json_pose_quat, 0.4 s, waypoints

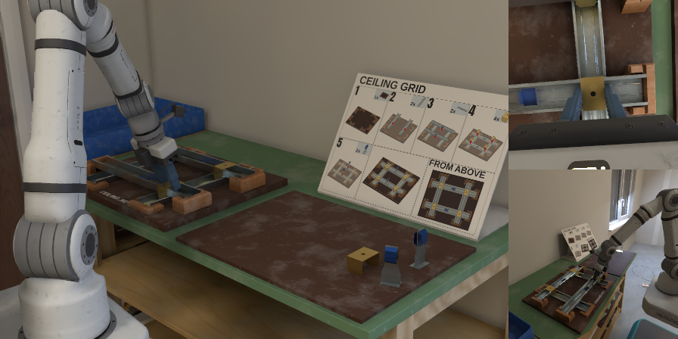R 446 284 909, 33 4 -94, 11 -99 0, 34. Camera -336 -1066 1471, 57 75 -33, 79 -61 -3
{"arm": {"position": [0.446, 0.284, 0.909], "rotation": [0.011, -0.984, -0.054, -0.169], "gripper": 0.034}}

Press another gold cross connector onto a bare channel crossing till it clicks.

{"arm": {"position": [0.446, 0.284, 0.914], "rotation": [0.009, -0.985, -0.054, -0.163], "gripper": 0.001}}
